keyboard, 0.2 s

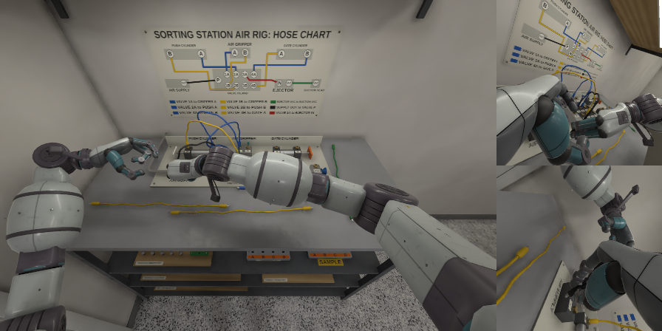R -243 556 508, -21 78 59, -97 -22 -7, 0, tips 18 47 153, 35 68 156, 8 60 152. L -333 467 472, 85 46 -25, -35 15 -92, 35, tips 23 -20 140, 23 -96 141, 8 -54 93. Base. Head 0 45. Camera 666, 0 71 71, 100 0 0

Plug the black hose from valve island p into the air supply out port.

R> a3 r7 w6 k4 e7 j1 thumb 0 1 -1 L> a11 f6 s3 i1 q2 j7
